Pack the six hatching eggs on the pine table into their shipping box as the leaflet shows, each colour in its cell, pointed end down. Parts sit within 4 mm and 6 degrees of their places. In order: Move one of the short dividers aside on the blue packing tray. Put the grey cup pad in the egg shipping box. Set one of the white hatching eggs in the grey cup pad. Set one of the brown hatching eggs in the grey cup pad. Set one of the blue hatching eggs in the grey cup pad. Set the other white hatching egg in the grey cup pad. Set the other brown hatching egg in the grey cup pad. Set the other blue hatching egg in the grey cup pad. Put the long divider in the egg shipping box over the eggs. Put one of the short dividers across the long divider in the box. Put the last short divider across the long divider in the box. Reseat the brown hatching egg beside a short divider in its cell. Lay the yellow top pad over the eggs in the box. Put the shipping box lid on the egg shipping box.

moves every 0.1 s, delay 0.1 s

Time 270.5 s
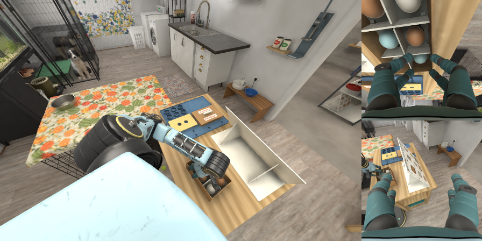C550 R626577236491549587600501509112t519434631i519566631m481566631r481434631e580598156 L520649301485595529410499456033t518524631i519475631m481476631r481524631e464597326 E552549

hold
L500499504
hold
L499500500
hold
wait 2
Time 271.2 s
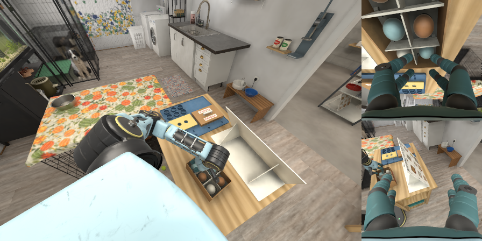C550 R626577236491549587600501509112t519434631i519566631m481566631r481434631e580598156 L522649306486594529410500456032t518524631i519475631m481476631r481524631e463595327 E552549

L498497502500503501500i500501500
L497495505499507502500
L496494511499513504500
L495495517499517506500
L494496520499520507500
L493496522498521508500
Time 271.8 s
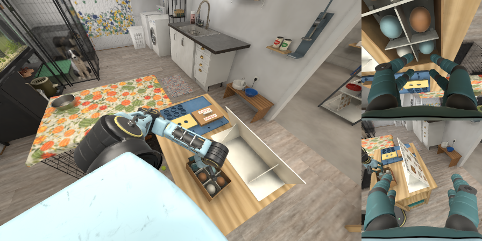C550 R626577236491549587600501509112t519434631i519566631m481566631r481434631e580598156 L521647309486594530405496468032t518524631i519476631m481476631r481524631e462593329 E552549

L493497522498521508500
L493497523498521508500
L494498523498522508500
L494498523498522508500
L494499522498521508500
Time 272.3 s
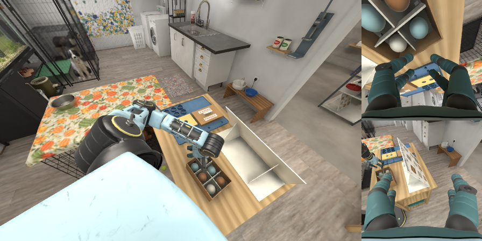C550 R626577236491549587600501509112t519434631i519566631m481566631r481434631e580598156 L518646319484593532401483501032t518524631i519476631m481476631r481524631e458586333 E552549

L493499522498521509500
L493499522498521509500
L493499523498521509500
L494499523498521508500
L494499522498521509500
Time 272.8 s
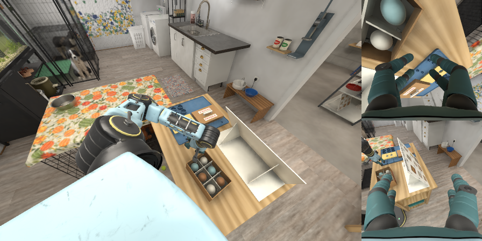C550 R626577236491549587600501509112t519434631i519566631m481566631r481434631e580598156 L516646330483592535412470536032t518524631i519476631m481476631r481524631e454579336 E552549

L494500522498521509500
L493500522497521509500
L493500522497521509500
L493499523497521509500
L494500522498521509500e497488504
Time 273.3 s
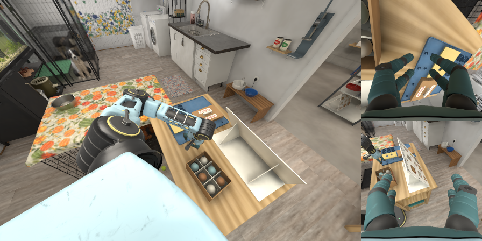C550 R626577236491549587600501509112t519434631i519566631m481566631r481434631e580598156 L513646340481591537432461563032t518524631i519476631m481476631r481524631e451575337 E552549

L494500522498521509500e498490503
L494500522498521509500
L493500522497521510500
L494501522497521510500
L494501522497521510500
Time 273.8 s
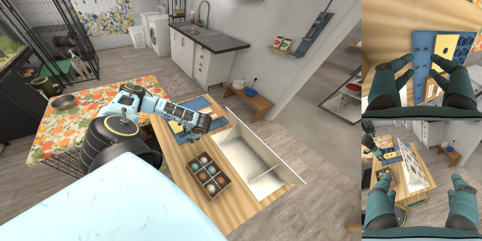C550 R626577236491549587600501509112t519434631i519566631m481566631r481434631e580598156 L511646350480590539462456582032t518524631i519476631m481476631r481524631e450571338 E552549

L494501522497520510500
L493501522497520510500
L494501522497520510500
L494501522497521510500
L494501522497521510500
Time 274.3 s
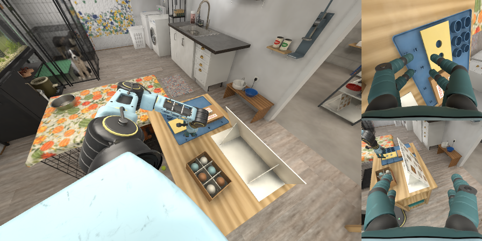C550 R626577236491549587600501509112t519434631i519566631m481566631r481434631e580598156 L509647359479589540493457590032t518524631i519476631m481476631r481524631e449570339 E552549

L494502522497520510500
L494502522497520510500
L494502522497520510500
L494502521497520511500
L494502521497520511500
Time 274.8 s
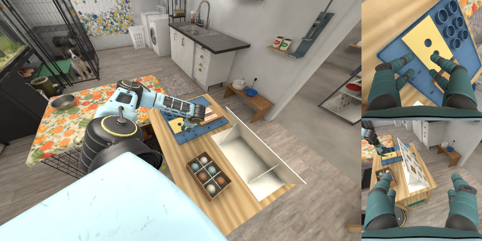C550 R626577235491549587600501509112t519434631i519566631m481566631r481434631e580598156 L506648371478588543531465588032t518524631i519476631m481476631r481524631e449568339 E552549

L494502522497520511500
L494503522497520511500
L494503522497520511500
L494504521496520511500
L494504521496520511500
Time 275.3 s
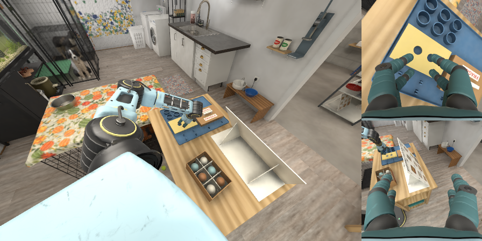C550 R626577235491549587600501509112t519434631i519566631m481566631r481434631e580598156 L504649380476586545558476577032t518524631i519476631m481476631r481524631e450568339 E552549

L494504521496520511500
L494504520497519510500
L495504518497518510500
L495504516498515509500
L496504513498512507500
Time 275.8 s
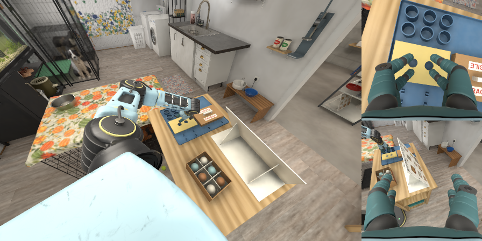C550 R626577235491549587600501509112t519434631i519566631m481566631r481434631e580598156 L502651389475585547581492558032t518524631i519476631m481476631r481524631e452569340 E552549

L497503509499509505500
L498502505499506503500
hold
L499500500500501501500
hold
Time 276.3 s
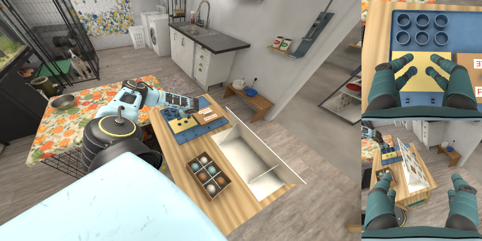C550 R626577235491549587600501509112t519434631i519566631m481566631r481434631e580598156 L501653393475584548589500546032t518524631i519476631m481476631r481524631e453569340 E552549

hold
L499507499
L499515498
L499522498
L500525498
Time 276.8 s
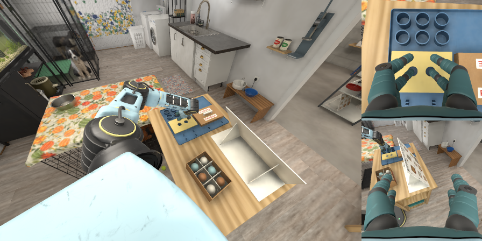C550 R626577235491549587600501509112t519434631i519566631m481566631r481434631e580598156 L500655393474584548589500546032t518524631i519476631m481476631r481524631e454570340 E552549

L500523499
L500519499
L499513499
L499510499
L499506499
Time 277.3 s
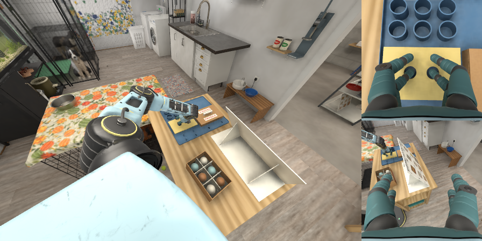C550 R626577235491549587600501509112t519434631i519566631m481566631r481434631e580598156 L500665393474584548589500546032t518524631i519476631m481476631r481524631e458575338 E552549

hold
hold
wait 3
Lm500506500r500494500
hold
Lm500506500r500494500
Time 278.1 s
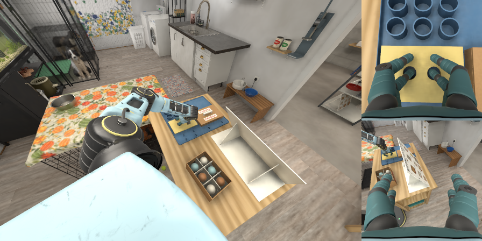C550 R626577235491549587600501509112t519434631i519566631m481566631r481434631e580598156 L500666393475584548589500546032t518524631i519476631m481477631r481523631e459576338 E552549

hold
Lm500504500r500496500
Lm500506499r500494499
Lm500507498r500492499
Lm500508498r500491498
Lr500491497
Lr500492497
hold
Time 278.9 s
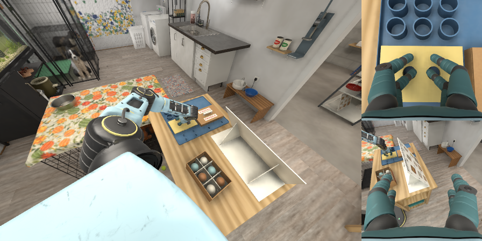C550 R626577235491549587600501509112t519434631i519566631m481566631r481434631e580598156 L501666393475584548589500546032t518524631i519476631m481482632r481518632e459576338 E552549

hold
L500490498e499493503
L501480496500499500500
L503471489499493498500
L505469482497487495500
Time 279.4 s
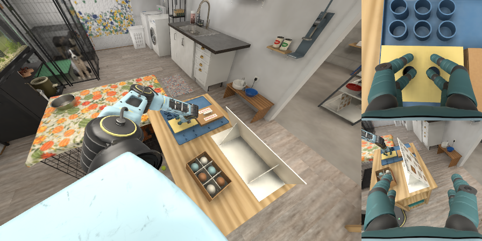C550 R626577235491549587600501509112t519434631i519566631m481566631r481434631e580598155 L501661391474584547588500548032t518524631i519476631m481481632r481517632e457572339 E552549

L508470474496482493500
L510474468496480493500
L512478464496479494500
L513481462496478495500
L514484460496478495500
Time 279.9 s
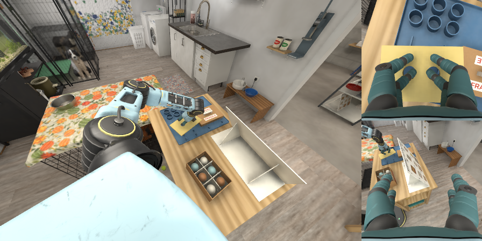C550 R626577235491549587600501509112t519434631i519566631m481566631r481434631e580598156 L505651380471589536572495569032t518524631i519476631m481481632r481517632e454569340 E552549

L514487459496477496500
L514489459497477496500
L514490458497477497500
L514492458497477498500
L514493458497477498500
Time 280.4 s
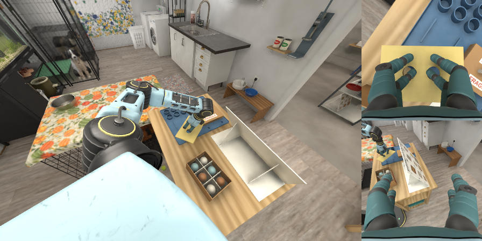C550 R626577235491549587600501509112t519434631i519566631m481566631r481434631e580598156 L512645360467592520542495591032t518524631i519476631m481481632r481517632e458570340 E552549

L514494458497477499500
L514495457497477500500e517506499
L514496457497477500500
L514496457498478501500
L514497458498478502500
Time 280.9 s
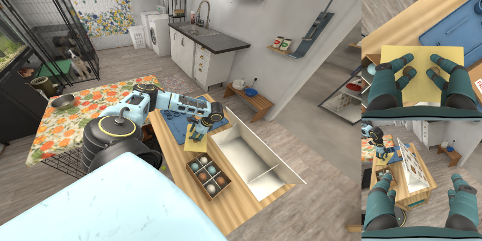C550 R626577235491549587600501509112t519434631i519566631m481566631r481434631e580598156 L518643341463593505508498600032t518524631i519476631m481481632r481517632e464573340 E552549

L514499458498478502500
L514500458498477503500
L514500458498477503500
L514501458498478504500
L514502459499478505500
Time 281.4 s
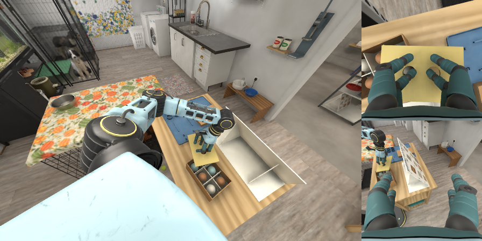C550 R626577235491549587600501509112t519434631i519566631m481566631r481434631e580598156 L524643324460591491477499597032t518524631i519476631m481481632r481517632e470578338 E552549

L513504461499479505500
L511505463499481505500
L509505468499484504500
L508505475499487504500
L505504482499490503500
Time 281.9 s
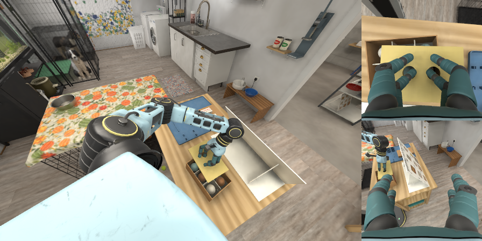C550 R626577235491549587600501509112t519434631i519566631m481566631r481434631e580598156 L530645307458588478449497586032t518524631i519476631m481481632r481517632e479584333 E552549

L503503488500493502500
hold
hold
L499500499
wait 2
L498500493
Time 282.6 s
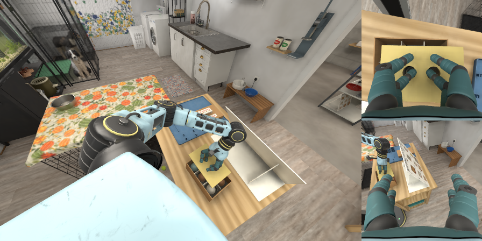C550 R626577235491549587600501509112t519434631i519566631m481566631r481434631e580598156 L531646304457587475444496583032t518524631i519476631m481481632r481517632e480586332 E552549

L497501486499499499500e501500500
L496504480
L496506479499499498500
L497509484
L497510491
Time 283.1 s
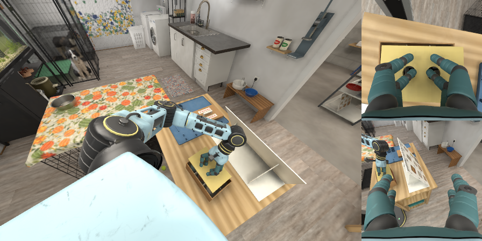C550 R626577235491549587600501509112t519434631i519566631m481566631r481434631e580598156 L530647298459587474443497582032t518524631i519476631m481481632r481517632e480586331 E552549

L498507496
L498504497
L499504498496500501500
L499506500493500502500
L500506502494500502500
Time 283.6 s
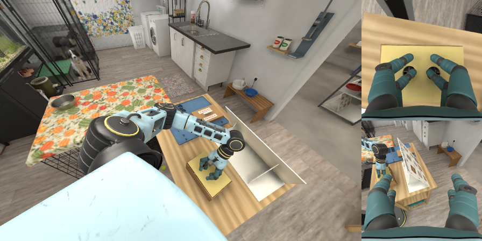C550 R626577235491549587600501509112t519434631i519566631m481566631r481434631e580598156 L530650295459587473443499582032t518524631i519476631m481481632r481517632e480588330 E552549

L499505502
hold
hold
hold
Lm500494500r500506500
